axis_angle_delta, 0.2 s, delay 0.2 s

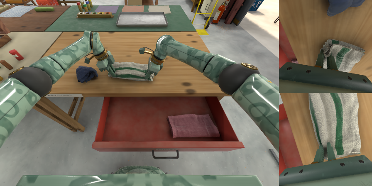R 623 -42 826, 3 34 -94, 100 -9 0, 12. L 641 154 825, -4 -30 -95, 100 -9 -1, 11. Base. Head 0 54. Camera 170 0 1287, 58 0 -81, 0 -100 0

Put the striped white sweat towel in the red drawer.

right position: -1.3 -0.2 6.0; rotation: -0.97 0.09 0.24 3.1; gripper: 0.6
left position: -1.5 0.0 5.9; rotation: 0.97 0.04 0.22 2.9; gripper: 0.5
base: 0.0 0.0 0.0
head: 0.1 0.0
